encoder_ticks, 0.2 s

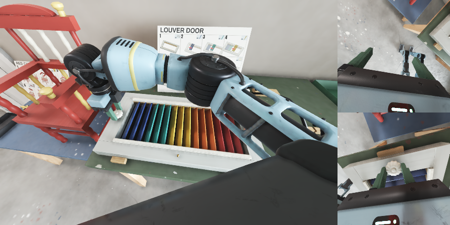R joints 121 -9 -87 60 -91 93 2, 536 101 910, 0 -1 -100, 91 -41 1, 39. L joints 146 79 -89 131 112 -107 55, 341 351 1029, 0 0 -100, 0 -100 0, 110. Torso joints 365. Base. Camera 202 -22 1261, 61 -18 -77, -28 -96 0
3427,1947,1054,2726,1016,3108,2075,39,3714,2952,1040,3540,3325,831,2676,110,365,0,0,2048

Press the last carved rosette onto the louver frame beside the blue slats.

3424,1946,1053,2725,1015,3103,2074,30,3714,2952,1039,3539,3325,831,2674,110,365,0,0,2048
